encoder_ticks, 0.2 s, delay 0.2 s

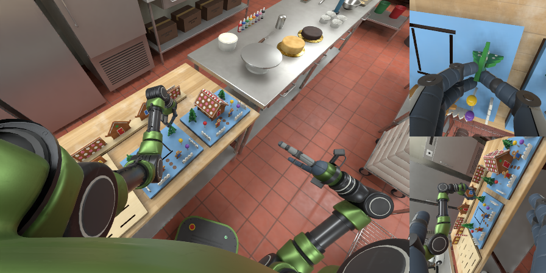R joints 38 -12 129 112 -101 92, 417 -192 1247, 57 74 -36, 22 -56 -80, 126, tips 0 -75 146, 12 74 147, -12 74 147. L joints 17 22 76 19 -80 137, 594 358 972, -22 8 -97, 87 -44 -23, 1, tips 0 10 145, 12 -8 146, -12 -7 146. Torso joints 783. Base. Camera 99 18 1773, 49 13 -86, 26 -97 0
2484,1916,3511,3322,894,3095,126,0,-75,146,12,74,147,-12,74,147,2238,2301,2917,2265,1138,3606,1,0,10,145,12,-8,146,-12,-7,146,783,0,0,2048

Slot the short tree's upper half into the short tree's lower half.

2483,1916,3511,3322,894,3095,126,0,-75,146,12,74,147,-12,74,147,2238,2300,2895,2267,1161,3598,0,0,-3,139,12,4,141,-12,5,141,783,0,0,2048
